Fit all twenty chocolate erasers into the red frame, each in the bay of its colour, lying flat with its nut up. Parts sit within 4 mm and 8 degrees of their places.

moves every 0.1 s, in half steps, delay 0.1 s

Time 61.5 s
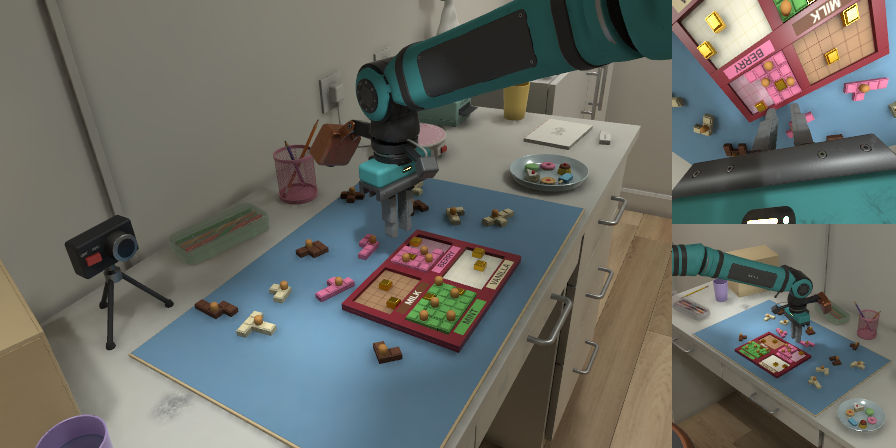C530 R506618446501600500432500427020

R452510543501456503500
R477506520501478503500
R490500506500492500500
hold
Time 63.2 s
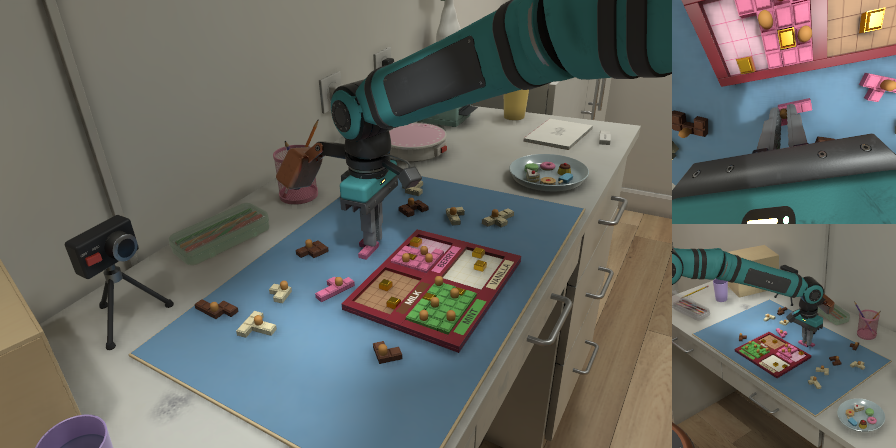C530 R500627452500600500448500415010

R499494497
R499484497
R501470498
R504454497500506500500
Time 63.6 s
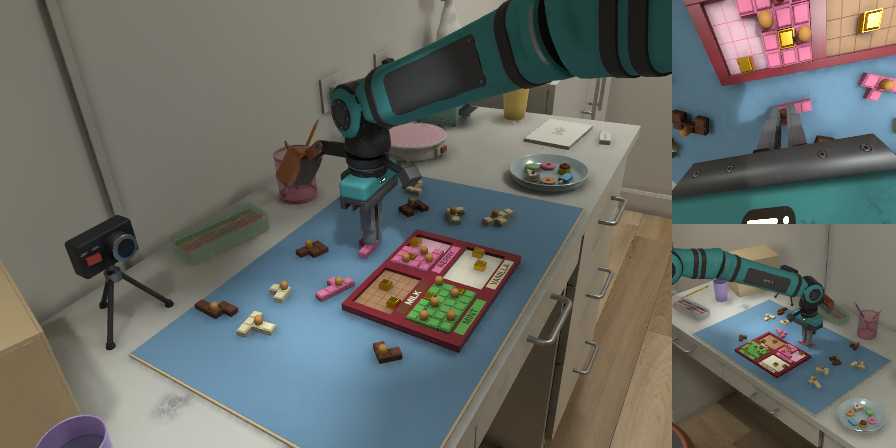C530 R500625452500600500448500415010

R507448495500514500500
R517454488500536500500
R528468485500560500500
R539482480500582500500
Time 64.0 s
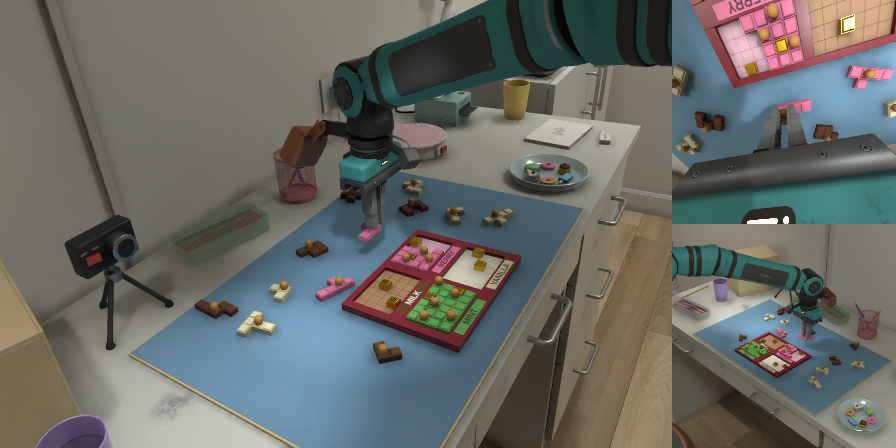C530 R502618451500600500436500423010

R547490477500592500500
R551494474500598500500
R549496473501600498500
R549498473501602498500
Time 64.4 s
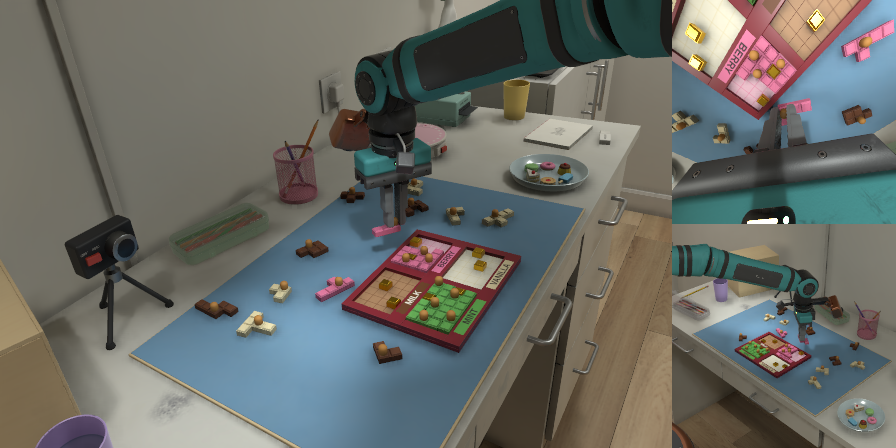C530 R511617447499600500404499472010

R547500474501600498500
R545500478500594500500
R539502480500584500500
R530504484498562499500
